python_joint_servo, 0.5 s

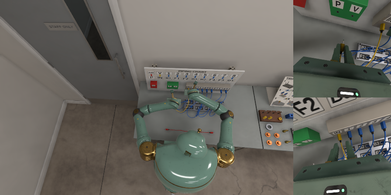R joints 84 17 -69 91 85 -116 -75, 602 -63 197, 53 -2 -85, -5 -100 -1, 23. L joints 77 24 -71 110 85 -121 -66, 536 75 165, 54 0 -84, -1 -100 0, 13. Torso joints 322. Base. Camera -44 139 1520, 39 11 -91, 9 -99 -8
right.servo_j([1.464, 0.303, -1.206, 1.592, 1.487, -2.029, -1.302])
right.gripper.move(0.023)
left.servo_j([1.350, 0.427, -1.231, 1.920, 1.479, -2.117, -1.144])
left.gripper.move(0.013)
torso.move(0.322)
base.move(0.000, 0.000, 0.000)

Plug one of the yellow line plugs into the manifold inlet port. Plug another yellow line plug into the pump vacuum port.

right.servo_j([1.721, 0.466, -1.513, 1.990, 1.990, -2.373, -0.297])
left.servo_j([1.353, 0.311, -1.198, 1.625, 1.333, -1.940, -1.395])
left.gripper.move(0.000)
